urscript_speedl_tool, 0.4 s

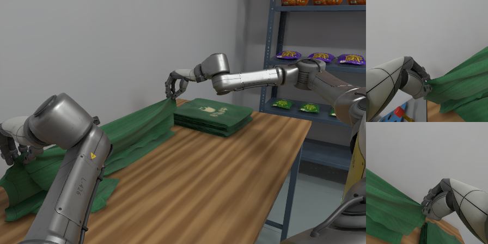R -45 308 1095, -38 90 24, -76 -45 47, 1, tips 18 44 133, 25 61 135, 7 63 135, -11 57 131. L -363 306 568, -38 89 23, 76 45 -46, 2, tips 18 -44 133, 25 -62 135, 6 -62 135, -11 -57 132. Base. Camera 475, 0 36 93, 100 0 0

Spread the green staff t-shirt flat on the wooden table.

speedl(in_tool([0.001, -0.074, 0.024, -0.17, 0.01, 0.00]), a=5) # right
rq_move(255) # right
set_thumb([0.000, 0.000, 0.000]) # right
set_index([0.000, 0.000, 0.000]) # right
set_middle([0.000, 0.000, 0.000]) # right
set_ring([0.000, 0.000, 0.000]) # right
speedl(in_tool([0.000, 0.074, 0.023, 0.16, 0.00, 0.00]), a=5) # left
rq_move(255) # left
set_thumb([0.000, -0.002, -0.002]) # left
set_index([0.000, 0.000, 0.000]) # left
set_middle([0.000, 0.000, 0.000]) # left
set_ring([0.000, 0.000, 0.000]) # left
set_base([0.000, 0.000, 0.000])
